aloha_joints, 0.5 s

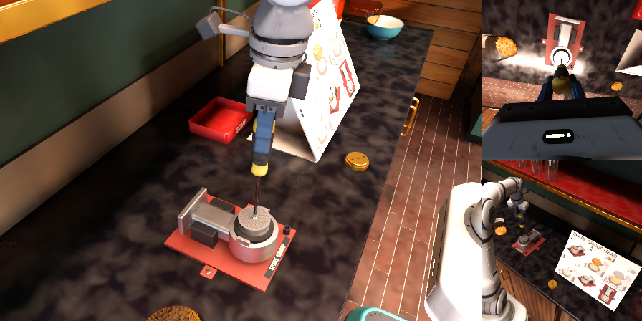R joints -31 11 99 -2 68 -164, 481 243 1189, 5 0 -100, 27 -96 1, 31. Torso joints 547. Base. Camera 319 640 1506, 34 -68 -65, -88 -47 2
[-0.536, 0.197, 1.720, -0.028, 1.184, -2.867, 0.28, 0.547, 0.000, 0.000, 0.000]

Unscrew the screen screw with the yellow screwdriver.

[-0.548, 0.209, 1.699, -0.041, 1.209, -1.740, 0.00, 0.547, 0.000, 0.000, 0.000]
